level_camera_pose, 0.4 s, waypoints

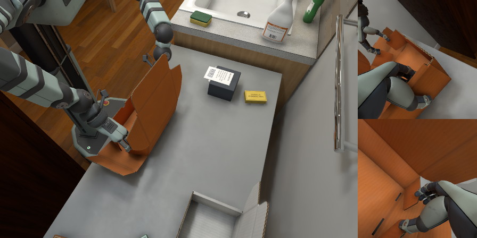R -191 676 343, 2 100 -1, 87 -2 -49, 57, tips 12 5 105, 18 74 105, 4 75 105, -11 74 102. L -117 738 571, -1 100 0, 46 0 89, 36, tips 12 -17 104, 17 -65 105, 3 -66 105, -10 -63 102. Base. Camera 773, 0 84 54, 100 0 0
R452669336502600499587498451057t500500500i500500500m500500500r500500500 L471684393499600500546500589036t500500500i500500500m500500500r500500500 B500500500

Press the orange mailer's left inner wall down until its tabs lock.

R453669336501600499589499455061t500497500i499505500m501502500r500503500 L471684393499600500545500589021t503471491i500518496m500508498r500504499
